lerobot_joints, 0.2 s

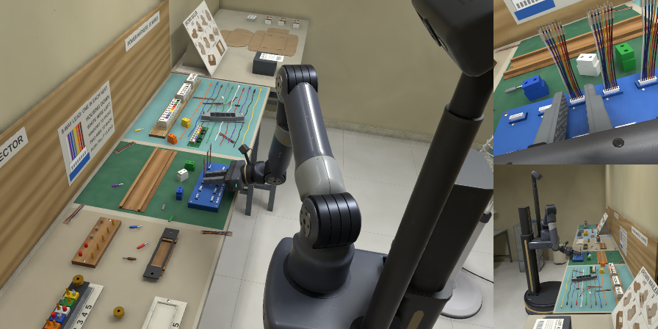R joints 68 67 96 106 67 18, 416 -363 40, 95 0 -30, -1 -100 -3, 22. Torso joints 516. Base. Camera 175 737 922, 9 -80 -59, -98 -16 8
{"j1.pos": 68.4, "j2.pos": 67.4, "j3.pos": 96.3, "j4.pos": 105.7, "j5.pos": 67.2, "j6.pos": 18.0, "grip.pos": 20, "t1.pos": 516.4, "forward.pos": 0.0, "left.pos": 0.0, "turn_left.pos": 0.0}

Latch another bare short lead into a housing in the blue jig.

{"j1.pos": 69.1, "j2.pos": 66.3, "j3.pos": 97.5, "j4.pos": 104.9, "j5.pos": 66.7, "j6.pos": 17.8, "grip.pos": 26, "t1.pos": 516.5, "forward.pos": -0.1, "left.pos": 0.2, "turn_left.pos": 0.0}
